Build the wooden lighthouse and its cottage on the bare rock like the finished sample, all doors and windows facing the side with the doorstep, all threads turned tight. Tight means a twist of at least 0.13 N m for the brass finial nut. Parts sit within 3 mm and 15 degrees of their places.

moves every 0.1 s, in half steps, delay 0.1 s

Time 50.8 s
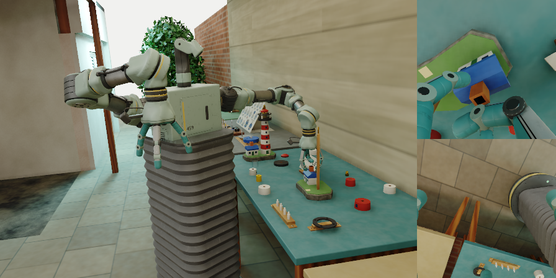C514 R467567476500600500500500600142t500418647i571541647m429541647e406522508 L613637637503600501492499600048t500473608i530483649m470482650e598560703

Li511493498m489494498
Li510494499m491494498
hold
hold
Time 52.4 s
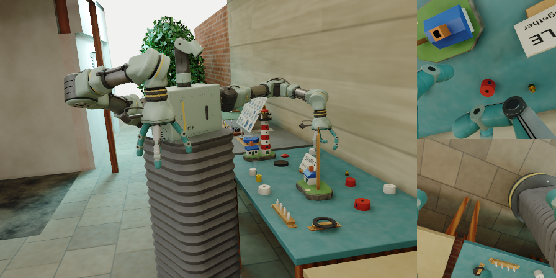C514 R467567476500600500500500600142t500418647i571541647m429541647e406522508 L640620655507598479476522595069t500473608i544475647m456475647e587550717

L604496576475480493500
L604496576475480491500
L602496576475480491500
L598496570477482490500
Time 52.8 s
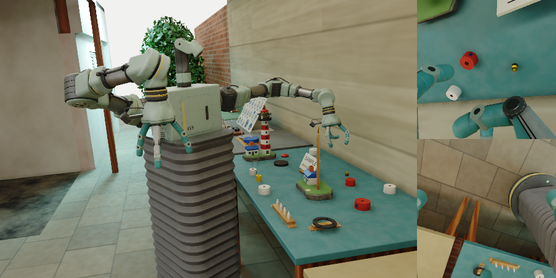C514 R467567476500600500500500600142t500418647i571541647m429541647e406522508 L657620667513594467467535588069t500473608i544475647m456475647e588551717

L585498562481484490500
L554498541487490493500
hold
hold
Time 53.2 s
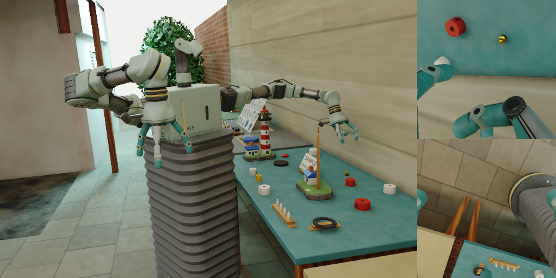C514 R467567476500600500500500600142t500418647i571541647m429541647e406522508 L671620676520589458462546580069t500473608i544475647m456475647e591554713

hold
hold
L498496500
B496503500
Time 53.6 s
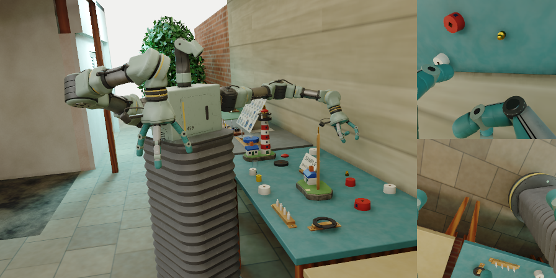C514 R467567476500600500500500600142t500418647i571541647m429541647e406522508 L671619676520589458462546580069t500473608i544475647m456475647e591554714

B488507500
B479513500
B470518499
B462523499
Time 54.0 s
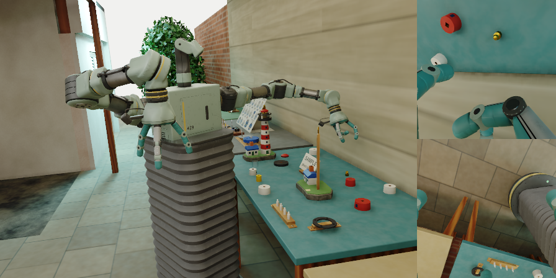C514 R466567484500600501500499600142t500418647i571541647m429541647e404522518 L670619684520589459462546580069t500473608i544475647m456475647e589553723

B456526500
B451530500
B446533500
B443535499
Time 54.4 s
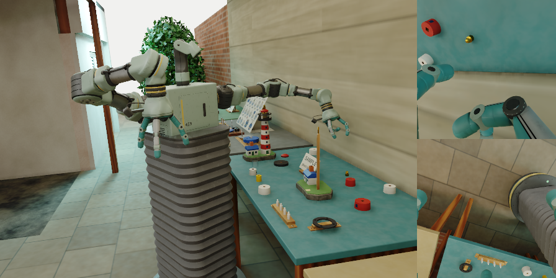C514 R463567506500600500500500600142t500418647i571541647m429541647e401522541 L667619705520589458462546580069t500473608i544475647m456475647e587553746

B441536499
B440536499
B440536500
B443535500
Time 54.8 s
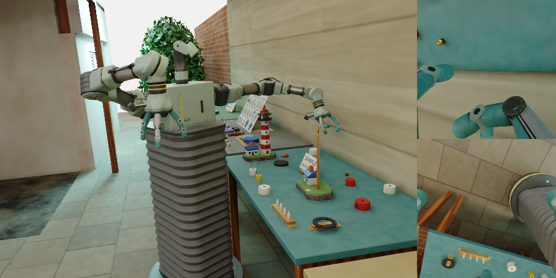C514 R458566539500600500500500600142t500418647i571541647m429541647e397522570 L663619738520589458462546580069t500473608i544475647m456475647e583553775

B446533500
B451529500
B457526500
B464522499
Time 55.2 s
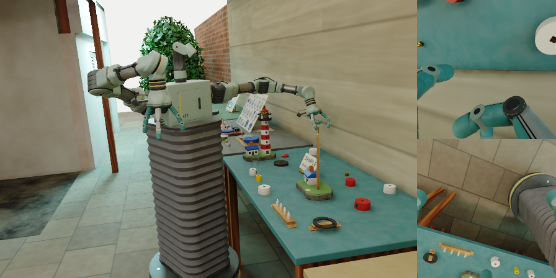C514 R455566563500600500500500600142t500418647i571541647m429541647e394522595 L660620762520589458462546580069t500473608i544475647m456475647e580554799

B472517499
B480512500
B489507500
hold
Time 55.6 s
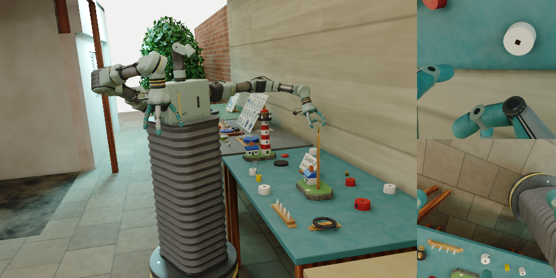C514 R453566574500600500500500600142t500418647i571541647m429541647e393522605 L659619773520588458463547580069t500473608i544475647m456475647e579554810

hold
hold
hold
hold
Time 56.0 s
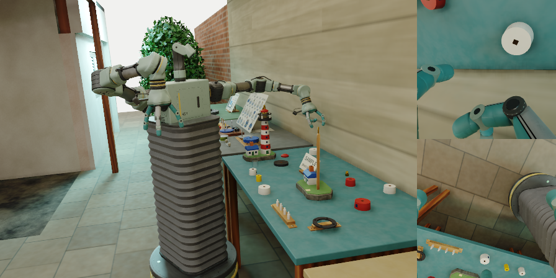C514 R454567572499600500500500600142t500418647i571541647m429541647e393522606 L659619771520589458463546581069t500473608i544475647m456475647e579554810

hold
hold
hold
hold
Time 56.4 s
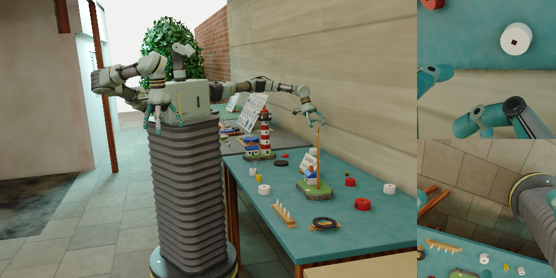C514 R454566574500600500500500600142t500418647i571541647m429541647e392522606 L659620772520589458463546580069t500473608i544475647m456475647e579554810

hold
hold
hold
L493524507496496496500
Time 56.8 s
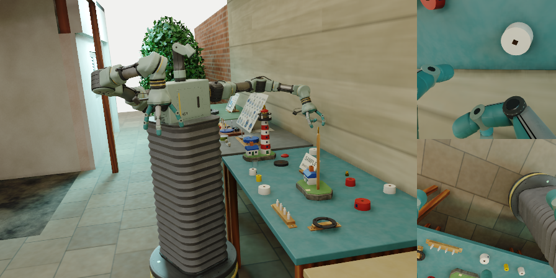C514 R454567573500600500500500600142t500418647i571541647m429541647e392522606 L659620772520589458463546580069t500473608i544475647m456475647e579554810

L489552509489492495500
L485584514483486494500
L484598518481484490500
L484602520481484490500
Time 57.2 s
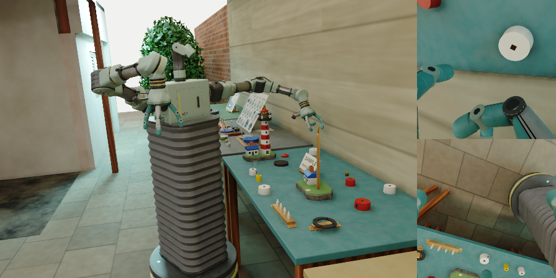C514 R454567573500600500500500600142t500418647i571541647m429541647e392522606 L657632773526584453460554574069t500473608i544475647m456475647e578554811

L486600520485486490500
L492588515489488493500
L493578509494492497500
L496550504
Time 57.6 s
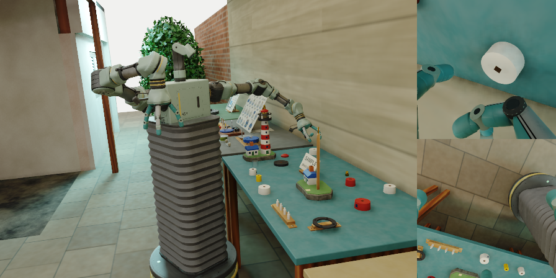C514 R454567573500600500500500600142t500418647i571541647m429541647e392522606 L656647776533579449457561567069t500473608i544475647m456475647e580559808

L498526500498498498500
hold
hold
hold
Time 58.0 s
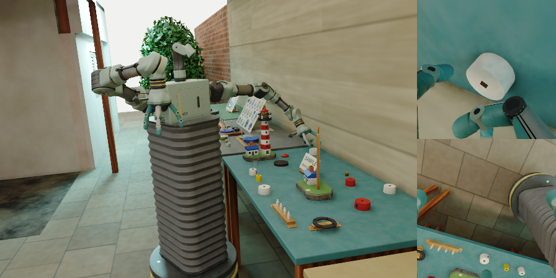C514 R454567573500600500500500600142t500418647i571541647m429541647e392522606 L656652776534579448457562566069t500473608i544475647m456475647e581561806

hold
hold
Li505497500m495497500
hold
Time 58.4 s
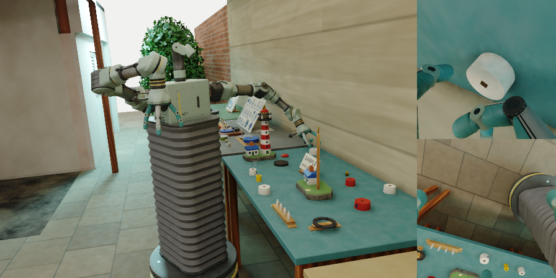C514 R454567573500600500500500600142t500418647i571541647m429541647e392522606 L656652776534579448457562566069t500473608i544474647m456475647e581561806

hold
hold
hold
hold
